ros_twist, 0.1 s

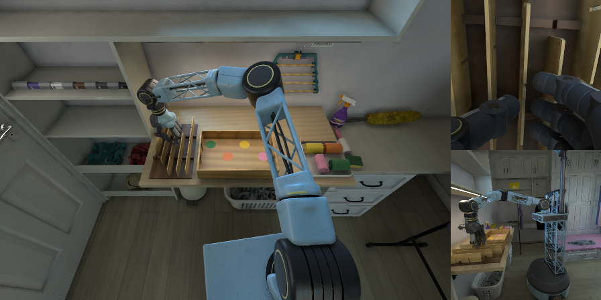R 745 362 104, -2 -10 -99, -15 -98 10, 11, tips 0 -19 176, 30 16 178, 0 16 178, -30 16 178. Base. Camera 15 193 884, 62 -9 -78, -14 -99 0

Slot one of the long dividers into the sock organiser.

twist: {linear: {x: 0.004, y: -0.005, z: -0.075}, angular: {x: 0.00, y: 0.00, z: 0.00}}
gripper: {position: 0.012}
thumb: {thumb_x: 0.000, thumb_y: 0.000, thumb_z: 0.000}
index: {index_x: 0.000, index_y: 0.000, index_z: 0.000}
middle: {middle_x: 0.000, middle_y: 0.000, middle_z: 0.000}
ring: {ring_x: 0.000, ring_y: 0.000, ring_z: 0.000}
cmd_vel: {linear: {x: 0.000, y: 0.000}, angular: {z: 0.00}}
